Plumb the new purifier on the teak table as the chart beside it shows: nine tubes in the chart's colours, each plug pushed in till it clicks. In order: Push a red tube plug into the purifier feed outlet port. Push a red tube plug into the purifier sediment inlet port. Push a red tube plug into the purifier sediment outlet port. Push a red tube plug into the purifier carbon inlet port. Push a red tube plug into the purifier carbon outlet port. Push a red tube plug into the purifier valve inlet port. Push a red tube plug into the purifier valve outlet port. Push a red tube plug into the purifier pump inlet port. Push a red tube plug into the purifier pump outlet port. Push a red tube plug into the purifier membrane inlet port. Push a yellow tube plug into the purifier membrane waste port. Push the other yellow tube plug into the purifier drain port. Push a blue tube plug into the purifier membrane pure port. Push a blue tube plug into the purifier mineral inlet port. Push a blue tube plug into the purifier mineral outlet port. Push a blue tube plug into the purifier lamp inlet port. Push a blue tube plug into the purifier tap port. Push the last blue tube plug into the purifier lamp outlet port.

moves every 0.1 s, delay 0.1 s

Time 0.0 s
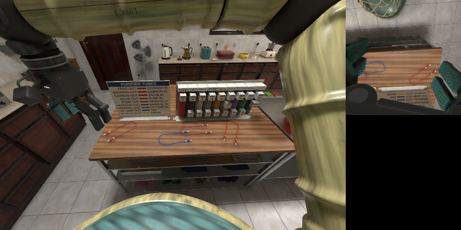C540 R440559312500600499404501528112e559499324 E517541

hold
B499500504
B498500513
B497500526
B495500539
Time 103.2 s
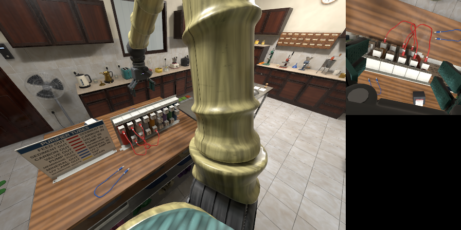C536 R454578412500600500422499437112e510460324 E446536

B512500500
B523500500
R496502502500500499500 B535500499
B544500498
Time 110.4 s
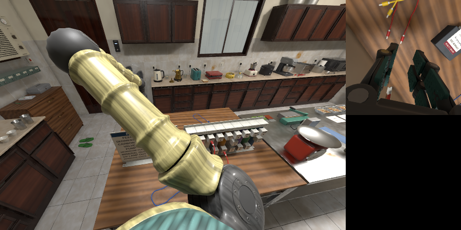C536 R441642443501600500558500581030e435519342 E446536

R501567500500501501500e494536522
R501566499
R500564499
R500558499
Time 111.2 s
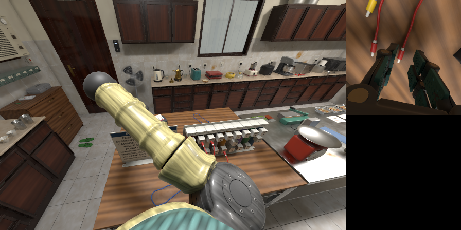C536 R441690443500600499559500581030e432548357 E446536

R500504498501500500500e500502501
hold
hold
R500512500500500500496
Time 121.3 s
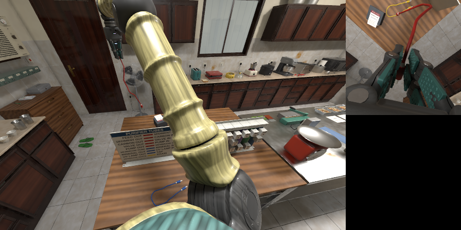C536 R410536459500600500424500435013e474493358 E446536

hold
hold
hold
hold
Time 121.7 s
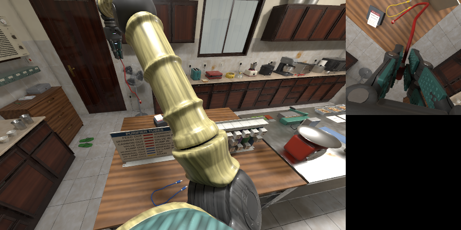C536 R410536459500600500424500435013e474493358 E446536

hold
hold
hold
hold
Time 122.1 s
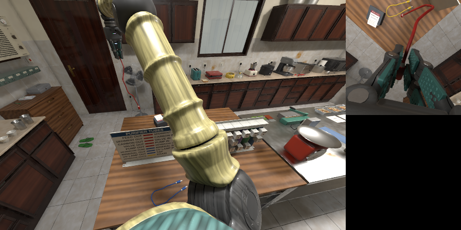C536 R410536459500600500424500435013e474493358 E446536

hold
hold
hold
hold
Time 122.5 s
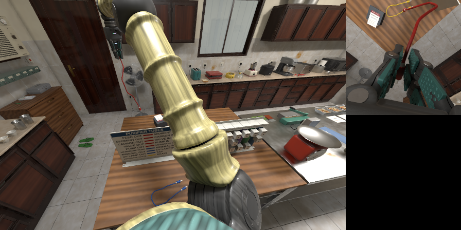C536 R410536459500600500424500435013e474493358 E446536

hold
hold
hold
hold
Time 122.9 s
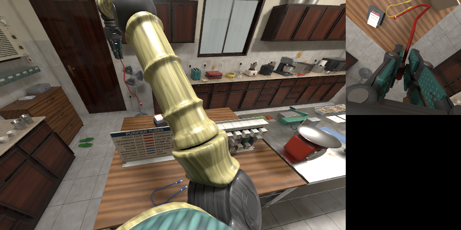C536 R410536459500600500424500435013e474493358 E446536

hold
B494500496
B485500490
B476500483
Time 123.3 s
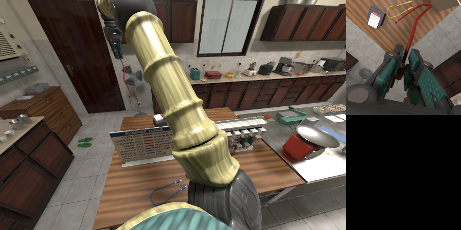C536 R410537458501600499424500435013e476493357 E446536

B468501477
R505497497 B460501471
B452501467
B446502463
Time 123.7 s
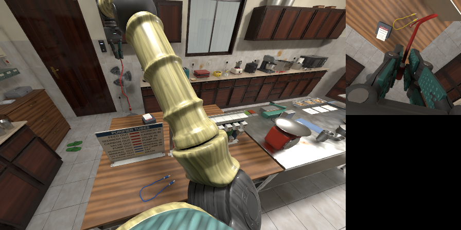C536 R410537459500600499424500435013e475493357 E446536

B441502458
R504497498 B437503456
B434503454
B432503454
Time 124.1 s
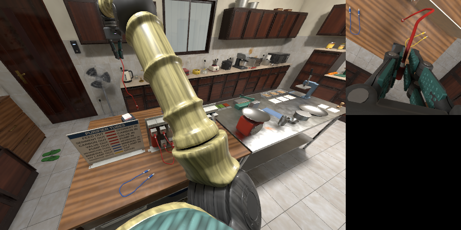C536 R411537459500600499424499435013e475493358 E446536

B431503454
B433503454
B436503456
B438502458
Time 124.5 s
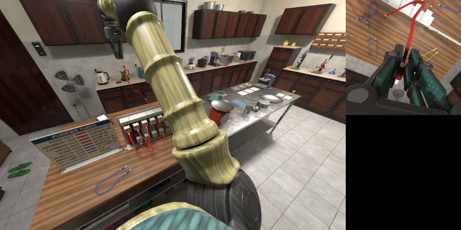C536 R411536459500600500424500435013e469493359 E446536

B443502462
R497499498 B450502464
B456502469
B464501476
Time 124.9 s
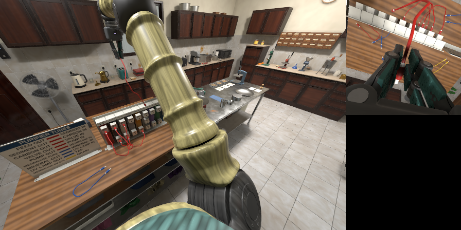C536 R411536459500600500424499435013e474493358 E446536

R497501499 B473501483
R493502499 B481501487
B490500494
hold
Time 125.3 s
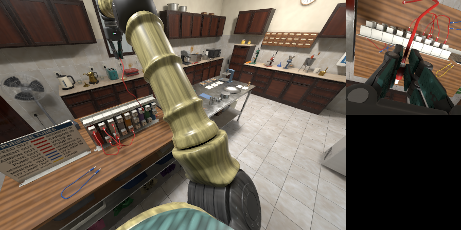C536 R410536459499600500424499435013e474493358 E446536

hold
hold
hold
hold
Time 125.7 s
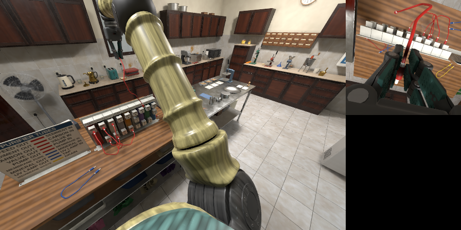C536 R410537458500600499424500435013e474493357 E446536

hold
hold
hold
hold
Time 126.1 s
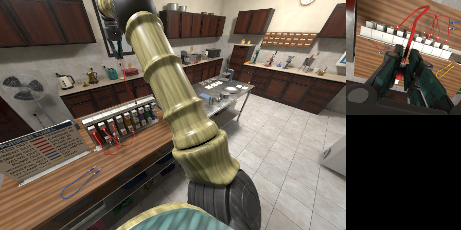C536 R410537459500600500424500435013e475493357 E446536

hold
hold
hold
hold
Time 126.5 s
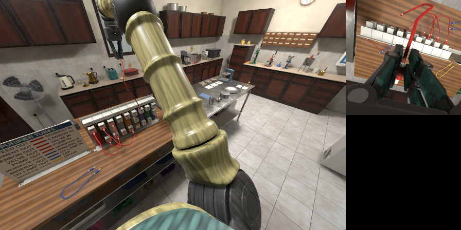C536 R410536459500600500424500435013e474493358 E446536

hold
hold
hold
hold
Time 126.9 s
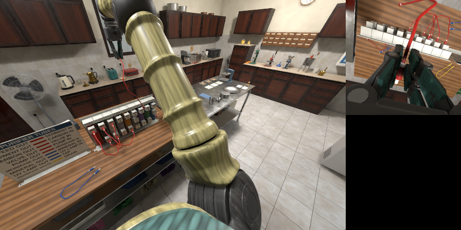C536 R410536459500600500424500435013e474493357 E446536

hold
R503511494
R507525489
R511536483
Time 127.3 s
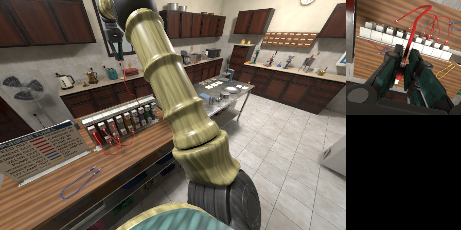C536 R411540457500600499424500435013e475492356 E446536

R514545479
R515552478
R516554478500499500500
R516555478
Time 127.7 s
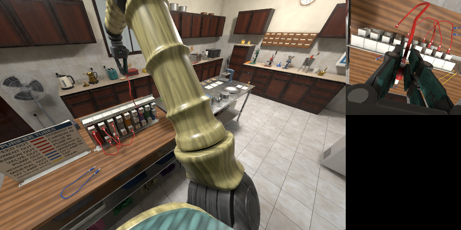C536 R418565447500600500425500434013e481481347 E446536

R515555478
R513556481
R510558484
R507560489
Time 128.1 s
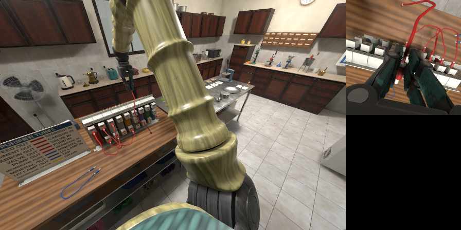C536 R424590439500600500425500434013e482481347 E446536

R504561494
R501561498e485520516
R498561499
R496561499
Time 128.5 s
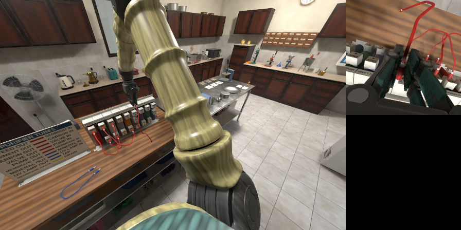C536 R425618437500600499425500434013e475489354 E446536

R494560496
R488555489
R482548482
R482541484
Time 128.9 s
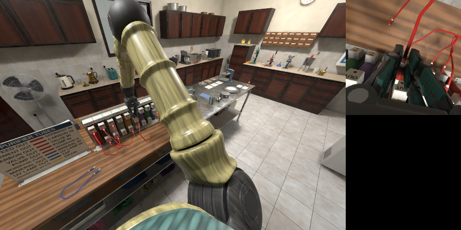C536 R420643433500600499425500434013e466501359 E446536

R484534491
R488523501
R491513508
R495506506
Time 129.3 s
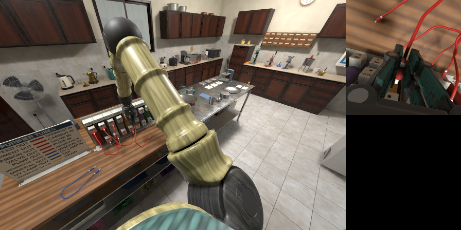C536 R415654433500600500425500434013e461509362 E446536

hold
hold
hold
hold
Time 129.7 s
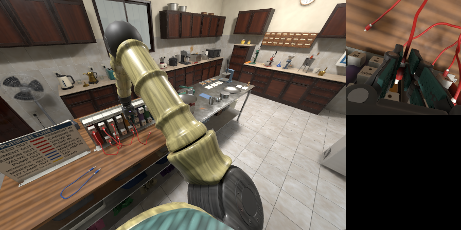C536 R414655433500600500425500434013e461510363 E446536

hold
hold
R501499500
hold
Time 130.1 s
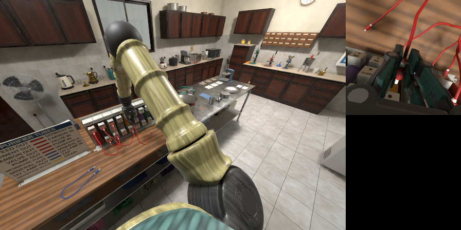C536 R415655433500600500425500434013e461510363 E446536

hold
hold
R498501502
R497501505
R494500508
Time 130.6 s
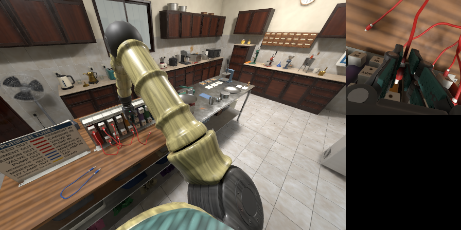C536 R414655434500600500425500434013e460511364 E446536

R492499510
R492499509
R494500507
R495500505
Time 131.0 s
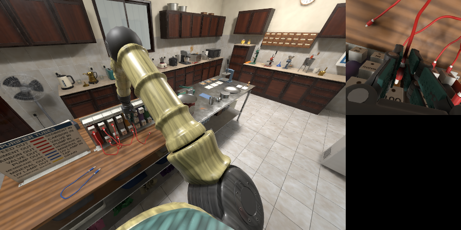C536 R411655438500600500425500434013e459514365 E446536

R495499504
R496499504
R496499504
R496499505
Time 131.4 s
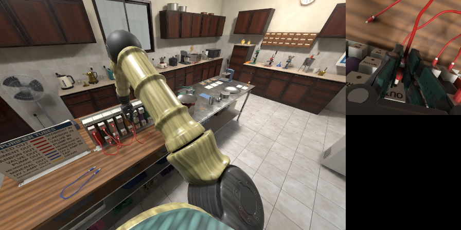C536 R409655440500600500425500434013e458516366 E446536

R495499506
R492500508
R490500510
R492500508
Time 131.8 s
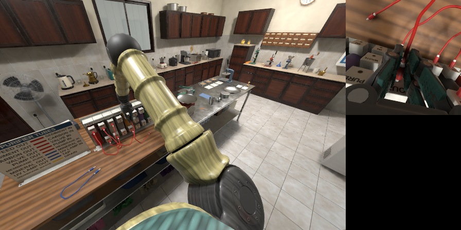C536 R407655443500600499425500434013e457519367 E446536

R495500505
R498500502
R499500501
R499500500
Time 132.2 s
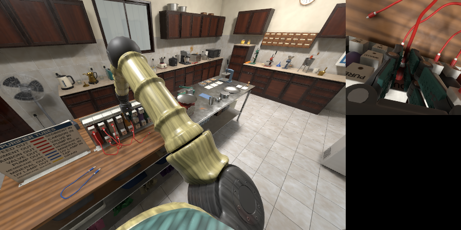C536 R406655444500600499425500434013e457519368 E446536

hold
hold
R500500500500500500500
hold
hold
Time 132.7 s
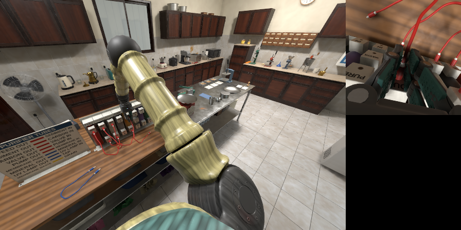C536 R406655444500600499425500434013e457519368 E446536

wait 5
R500500500500500500517
hold
hold
hold
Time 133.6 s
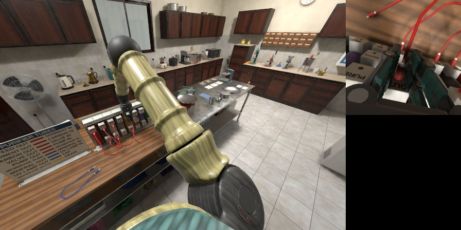C536 R406655444500600499425500434030e458519368 E446536

R500496498
R502485496
R506474496
R518470498501503500500
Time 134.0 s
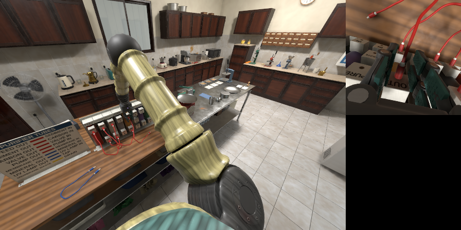C536 R407651443500600499425500434030e460514365 E446536

R533475503500506500500
R547486511500509500500
R557498518500512499500
R560508519499514499500
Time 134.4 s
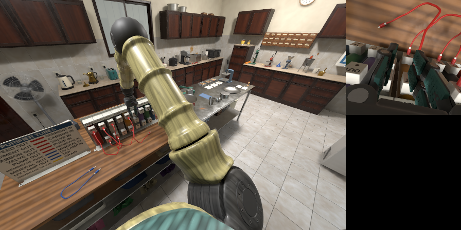C536 R423642447500600500418500443030e469506367 E446536

R553518516499515500500
R536537509500515500500
R518553502501515499500
R502561498501514499500
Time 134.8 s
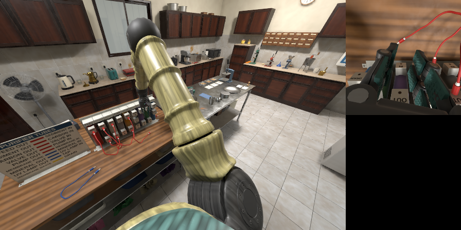C536 R443655453500600499407500463030e472513375 E446536

R495560496500512500500
R496554495500509500500
R498545496501505500500
R498535497501503500500
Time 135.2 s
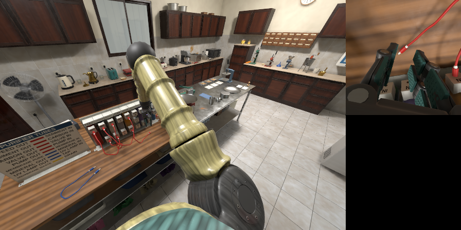C536 R443680451501600499402501479030e466530380 E446536

R498526498
R499513499
hold
R500498499
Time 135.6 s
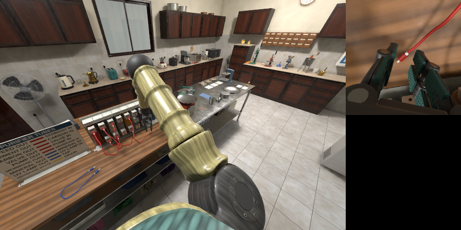C536 R442689451501600500402501480030e465535382 E446536

hold
hold
hold
R499499499
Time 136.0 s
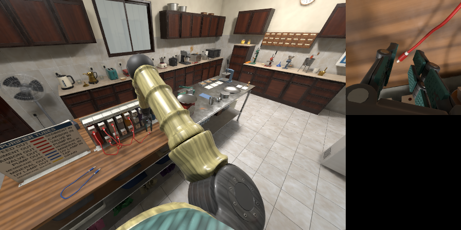C536 R442689451501600500402501480030e465535382 E446536

hold
hold
hold
R498508500500503500505
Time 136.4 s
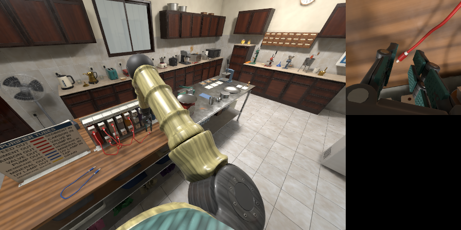C536 R442689451501600500402501480030e465535382 E446536

R497517500500507501500
R495524499500509501500
R495527499500510500500
R496527499501508500500
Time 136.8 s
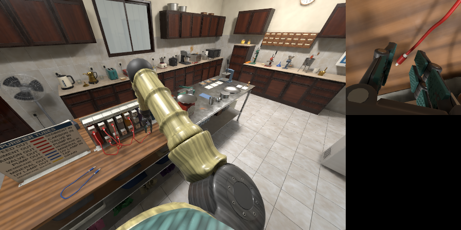C536 R440697451500600499400500491035e462544383 E446536

R497524499501506500500
R499519499
R500514499
R500507500
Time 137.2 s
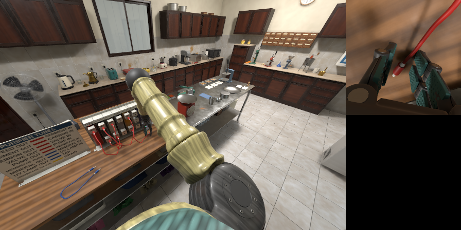C536 R440707451501600500400501498035e460551384 E446536

hold
hold
hold
hold
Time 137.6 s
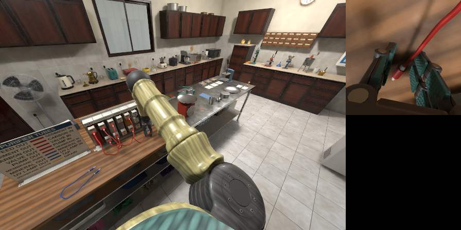C536 R439709451500600500400500498035e460552384 E446536

hold
R500500499500500500465
hold
R500499499
hold
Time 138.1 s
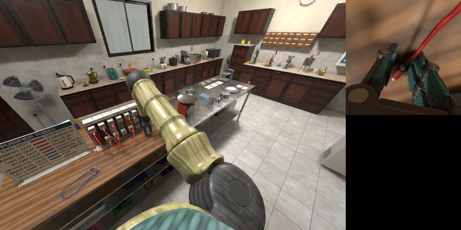C536 R440709451500600500400500498014e460552384 E446536

hold
hold
hold
hold
